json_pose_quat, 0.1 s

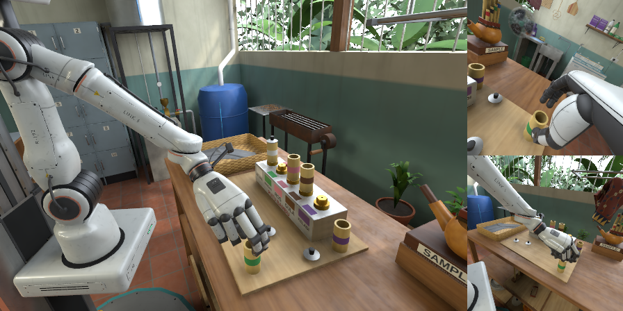R 524 -83 113, 31 -12 -94, 45 -86 26, 61, tips 21 25 177, 34 107 178, 9 107 178, -14 58 94, -30 55 85. Base. Camera 518 -566 568, -3 91 -42, 100 0 -7
{"arm": {"position": [0.524, -0.083, 0.113], "rotation": [0.098, 0.953, 0.251, 0.138], "gripper": 0.061, "thumb": [0.021, 0.025, 0.177], "index": [0.034, 0.107, 0.178], "middle": [0.009, 0.107, 0.178], "ring": [-0.014, 0.058, 0.094], "little": [-0.030, 0.055, 0.085]}, "base": [0.000, 0.000, 0.000]}

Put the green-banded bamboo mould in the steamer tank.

{"arm": {"position": [0.525, -0.083, 0.093], "rotation": [0.098, 0.954, 0.247, 0.138], "gripper": 0.052, "thumb": [0.021, 0.029, 0.177], "index": [0.034, 0.102, 0.178], "middle": [0.009, 0.101, 0.178], "little": [-0.030, 0.055, 0.084]}}
